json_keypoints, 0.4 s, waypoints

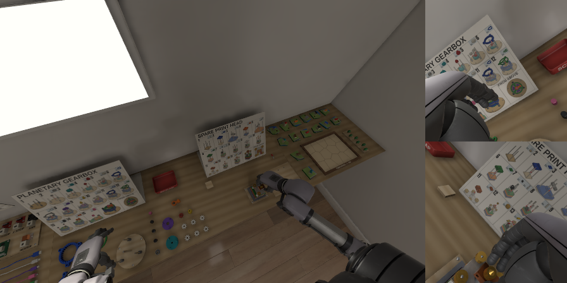R 293 -359 132, -1 -1 -100, 98 19 -1, 21, tips 15 29 124, 22 65 126, 5 64 125, -11 40 65, -27 38 58. L 369 319 220, 0 0 -100, -100 0 0, 96, tips 15 12 123, 26 -105 124, 5 -106 125, -16 -106 122, -40 -102 103. Base. Head -28 58. Camera 221 -32 910, 47 -25 -85, -47 -88 0
{"right": {"points": [293.5, -357.7, 251.6, 272.7, -363.2, 131.8, 312.6, -355.3, 131.4], "thumb": [15.0, 28.9, 124.4], "index": [22.0, 64.8, 125.6], "middle": [5.0, 64.3, 125.0], "ring": [-11.3, 40.1, 64.6], "little": [-27.2, 38.4, 57.7]}, "left": {"points": [369.0, 319.5, 339.7, 310.9, 319.4, 219.8, 426.9, 319.3, 219.7], "thumb": [15.0, 12.0, 123.1], "index": [25.9, -105.4, 124.4], "middle": [5.0, -106.2, 125.3], "ring": [-16.1, -106.3, 121.7], "little": [-39.7, -102.0, 103.2]}, "base": [0.0, 0.0, 0.000], "head": [-0.488, 1.013]}

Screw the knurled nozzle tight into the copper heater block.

{"right": {"points": [294.7, -357.4, 253.5, 284.1, -375.9, 133.6, 304.1, -339.9, 133.3], "thumb": [15.0, 29.0, 124.4], "index": [22.5, 65.8, 126.0], "middle": [5.0, 64.4, 125.0], "ring": [-11.5, 40.5, 64.9], "little": [-27.5, 38.2, 59.2]}, "left": {"points": [369.3, 319.5, 339.9, 311.3, 319.5, 219.9, 427.3, 319.5, 219.9]}, "base": [-0.1, 0.0, 0.000]}
